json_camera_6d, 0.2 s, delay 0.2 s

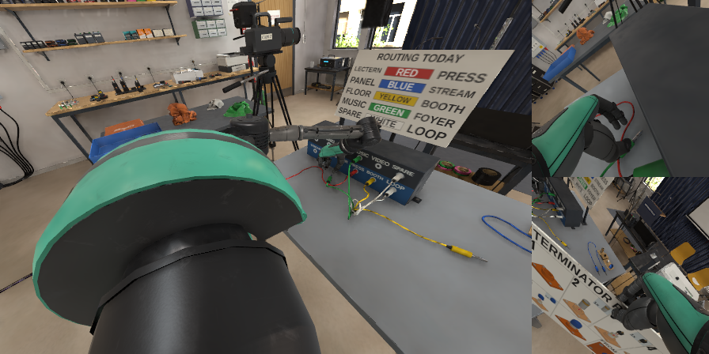R 631 167 -121, 3 79 62, 41 -57 71, 0, tips 16 40 125, 21 53 126, 5 51 123, -12 49 122, -27 49 108. L 250 -34 691, 12 75 65, 66 44 -62, 22, tips 15 -28 124, 24 -66 125, 6 -65 125, -10 -41 62, -22 -40 57. Base. Head 69 37. Camera 480, -9 -77 -63
{"right": {"position": [0.631, 0.167, -0.121], "rotation": [-0.910, -0.234, 0.342, 0.414, -0.570, 0.710], "gripper": 0.000, "thumb": [0.016, 0.040, 0.125], "index": [0.021, 0.053, 0.126], "middle": [0.005, 0.051, 0.123], "ring": [-0.012, 0.049, 0.122], "little": [-0.027, 0.049, 0.108]}, "left": {"position": [0.250, -0.034, 0.691], "rotation": [0.745, -0.501, 0.440, 0.657, 0.436, -0.615], "gripper": 0.022, "thumb": [0.015, -0.028, 0.124], "index": [0.024, -0.066, 0.125], "middle": [0.006, -0.065, 0.125], "ring": [-0.010, -0.041, 0.062], "little": [-0.022, -0.040, 0.057]}, "base": [0.000, 0.000, 0.000], "head": [1.204, 0.652]}

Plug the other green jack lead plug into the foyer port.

{"right": {"position": [0.630, 0.166, -0.122], "rotation": [-0.910, -0.234, 0.342, 0.414, -0.570, 0.710], "gripper": 0.000, "thumb": [0.016, 0.073, 0.108], "index": [0.019, 0.028, 0.114], "middle": [0.005, 0.043, 0.118], "ring": [-0.012, 0.045, 0.119], "little": [-0.027, 0.049, 0.108]}, "left": {"position": [0.246, -0.030, 0.680], "rotation": [0.691, -0.533, 0.488, 0.714, 0.398, -0.576], "gripper": 0.030, "thumb": [0.015, -0.024, 0.124], "index": [0.024, -0.069, 0.125], "middle": [0.006, -0.069, 0.125], "ring": [-0.010, -0.041, 0.065], "little": [-0.022, -0.040, 0.059]}, "base": [0.000, 0.000, 0.000], "head": [1.203, 0.651]}
